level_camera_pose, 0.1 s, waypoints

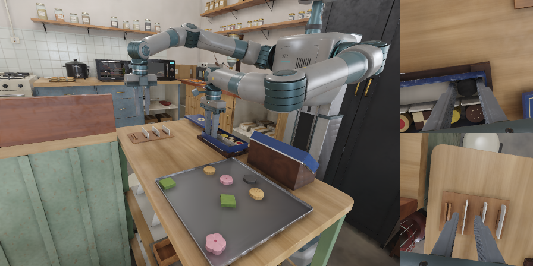R -248 233 856, 0 100 0, 86 0 52, 30. L 63 317 823, 0 100 0, -53 0 85, 40. Base. Camera 345, 2 35 94, 100 -5 0
R438558464500600500586500552030 L516579456500600500447500585040 B500500500

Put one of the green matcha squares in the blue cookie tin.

R438558464500600500585500552030 L516572456500600500448500586040
